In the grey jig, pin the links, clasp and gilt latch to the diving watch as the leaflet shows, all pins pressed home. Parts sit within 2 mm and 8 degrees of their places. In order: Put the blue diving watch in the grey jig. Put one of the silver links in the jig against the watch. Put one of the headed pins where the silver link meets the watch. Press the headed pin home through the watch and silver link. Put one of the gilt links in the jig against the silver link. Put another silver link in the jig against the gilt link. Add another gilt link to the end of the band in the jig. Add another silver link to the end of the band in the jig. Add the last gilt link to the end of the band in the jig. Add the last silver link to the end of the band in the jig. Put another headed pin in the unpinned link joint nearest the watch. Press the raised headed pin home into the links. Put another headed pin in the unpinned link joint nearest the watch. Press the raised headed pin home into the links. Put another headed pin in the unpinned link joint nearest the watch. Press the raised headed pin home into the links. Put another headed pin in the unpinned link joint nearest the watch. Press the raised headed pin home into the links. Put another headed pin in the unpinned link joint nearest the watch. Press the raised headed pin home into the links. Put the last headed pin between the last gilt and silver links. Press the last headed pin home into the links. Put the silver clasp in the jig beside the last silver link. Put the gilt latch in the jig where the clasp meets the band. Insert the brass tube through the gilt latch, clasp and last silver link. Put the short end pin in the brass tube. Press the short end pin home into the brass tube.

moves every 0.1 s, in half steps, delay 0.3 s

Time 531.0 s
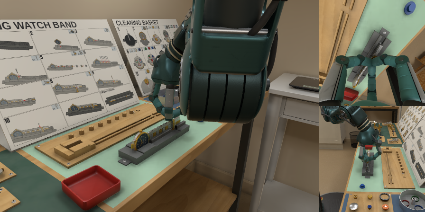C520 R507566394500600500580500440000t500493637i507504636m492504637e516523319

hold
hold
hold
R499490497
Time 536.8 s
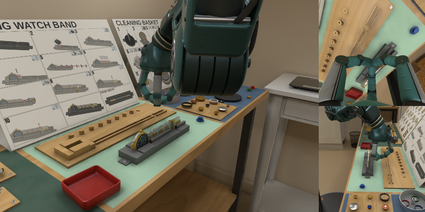C520 R496561408500600499586499448000t500493636i507504636m492504636e512516336

R459524558502486501500
R470526544502490501500
R486520522502494501500
R495512507m504498498
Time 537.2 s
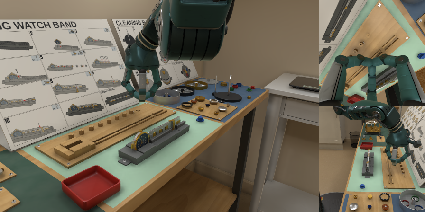C520 R486564421500600500591499458000t500493636i507504636m492504636e509508348

hold
hold
hold
R500502500
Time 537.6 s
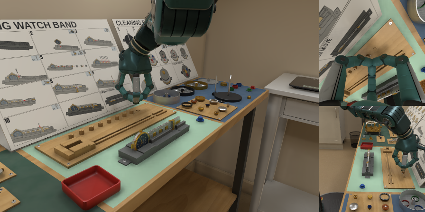C520 R482569427500600500593500463000t500493636i507504636m492504636e507502355

hold
R497502497500498500500t500499499i500500499m501499499
R493502495500496500500t500492500i505503500m496502500
R492502494500494500500t500488500i508505500m492504500
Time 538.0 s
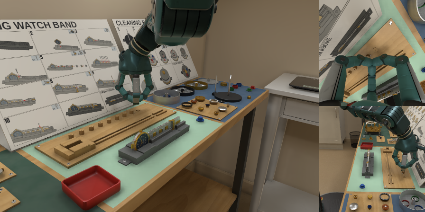C520 R482569427500600500593500463000t500493637i507504636m492504636e507502355

R491504496500492500500
R491506496500490500500t500495500
R493508497500490500500t500499500
R493508495500492500500
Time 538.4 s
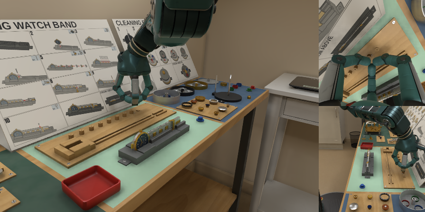C520 R481569426500600500594500466014t500483636i513507636m488507636e506502355

R495508498500492500500
R495510496500492500500t500501500
R496508498500494500500
R498506499
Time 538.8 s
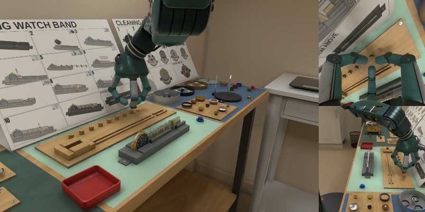C520 R479571425500600500596500473020t500481636i515509636m485509637e505501356

hold
R500502500
hold
hold
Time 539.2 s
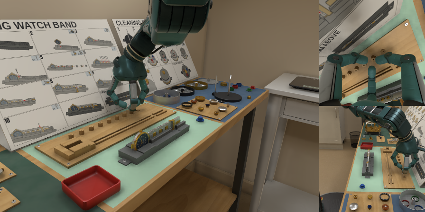C520 R479572425500600500597500476019t500482636i516509636m485509637e505500357

hold
R501508498
R502516496
R502514496
R500508500
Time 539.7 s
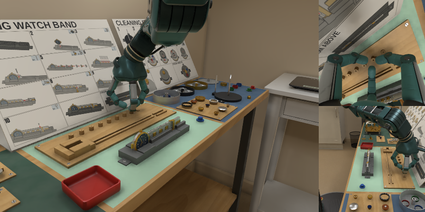C520 R479573425500600500597500476019t500482636i516509636m485509637e505500357

hold
R500502500
hold
hold
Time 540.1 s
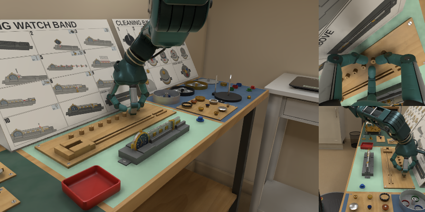C520 R479575425500600500597500476019t500482636i516509636m485509637e505500357

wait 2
R498502499
hold
R500502500
hold
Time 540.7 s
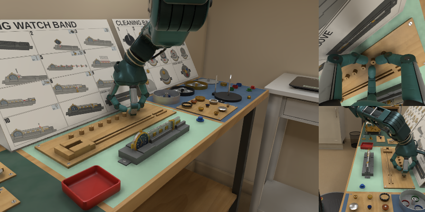C520 R479576424500600500597500476019t500482636i516509636m485509637e505500357

hold
hold
R502502501
hold
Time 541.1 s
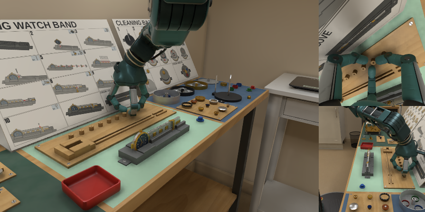C520 R479576424500600500597500476019t500482636i515509636m485509637e505500357

R501502503i501501501
R501502503
Ri502501502
R502502501
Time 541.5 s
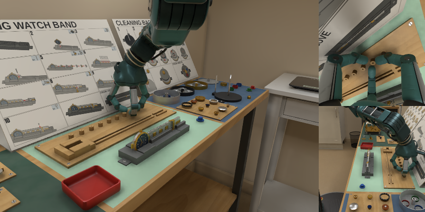C520 R479576425500600500597500476019t500482636i515509636m485509637e505499358

hold
R500496500
R500490500
R500486500i499500500
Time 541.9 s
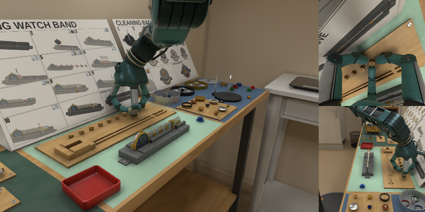C520 R480577425500600500597500476020t500482636i516509637m485509637e505499358

R503484497
R505484493i499500499
R508488492
hold
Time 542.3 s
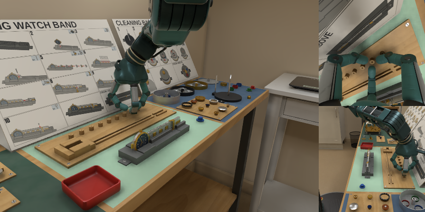C520 R480574425500600500597500476020t500482636i516509637m485509637e505500357

hold
R500500500
hold
R498500499
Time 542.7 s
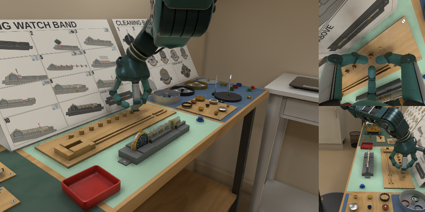C520 R481572424500600500597500476019t500482636i516509636m485509637e506502355

R496502500
R490506502
R490510502
R493514501
R497510501
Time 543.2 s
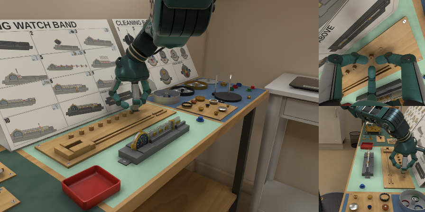C520 R480573424500600500597500476019t500482636i516509636m485509637e506501356

R500504500
R500504500
R500504500
R500502500
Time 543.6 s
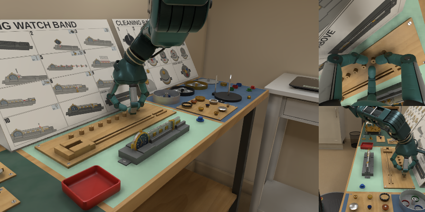C520 R479575424500600500597500476019t500482636i516509636m485509637e505500357

R500504500
hold
hold
R502500501
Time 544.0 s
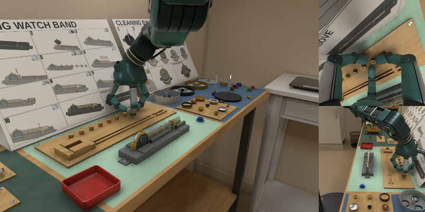C520 R479576424500600500597500476019t500482636i516509636m485509637e505500357

R504500502
R504500502
R504502502
R504502502
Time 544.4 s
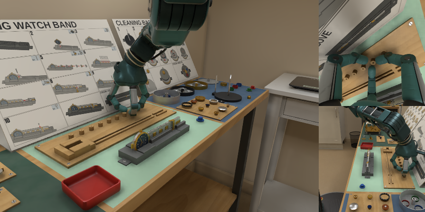C520 R479576425500600500597500476019t500482636i516509636m485509637e505500358

R503502503
R503502503i501500501
R503502503
hold
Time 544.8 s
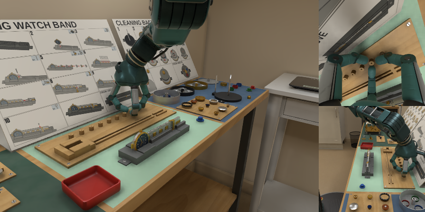C520 R480576425500600500597500476019t500482636i515509636m485509637e505499358

hold
R501496498
R501490498
R504482495
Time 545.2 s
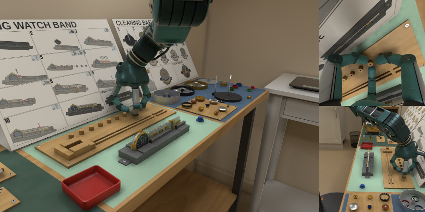C520 R480576426500600500597500476019t500482636i516509636m485509637e506498359

R506476492
R505484493
hold
hold
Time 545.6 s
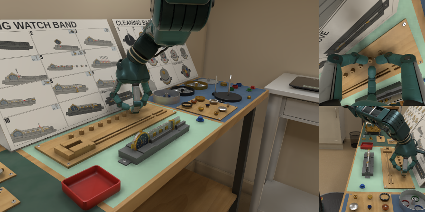C520 R481574425500600500597500476020t500482636i516509637m485509637e506500357

R498500499
hold
hold
R504500500500504500500t500503500i497499500m502499500
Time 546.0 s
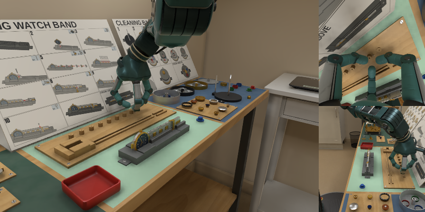C520 R481572424500600500597500476020t500482636i516509637m485509637e507502356

R508500501500510500500t500501499i498499499m502499499
R509500504500514500500t500503498i495497497m505497497
R509500504500518500500t500499500i499500500m501500500
R512500503500518500500t500502500i498499499m502499499
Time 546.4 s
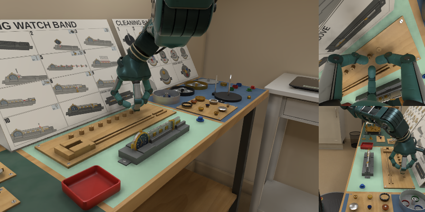C520 R482572424500600500596500473016t500483636i514508636m486508636e507502355

R510500502500518500500t500501501i500500501m499500501
R510502502500516500500t500501500i499500500m501500500
R508504501500512500500t500502499i496498499m504498499
R505504502t500501500i499500500m500500501
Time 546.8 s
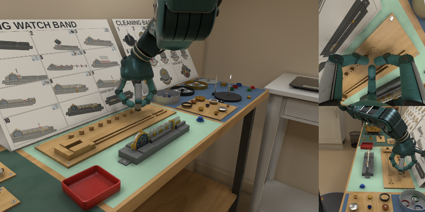C520 R484572425500600500592500461012t500485636i512507635m488507635e508504354

R502504501i501501501
R500502500500502500500t500500501
hold
hold
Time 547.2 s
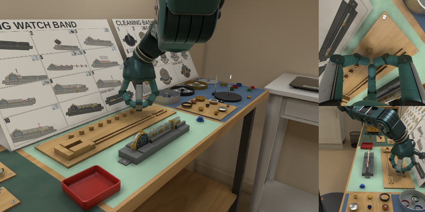C520 R485573426500600500590500456009t500486636i511506635m489506635e508504353

R500504500
R502510501
R502510501
R500506500
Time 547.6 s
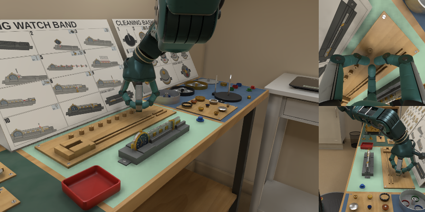C520 R485574425500600500589500455011t500486636i512507636m488507636e508504353

R500504500
R498504499
hold
R501502498
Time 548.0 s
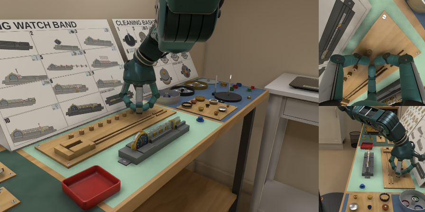C520 R486575426500600500589500455011t500486636i512507636m488507636e508504354

R503502499
R504502500
R504502500t500499500
R505500498
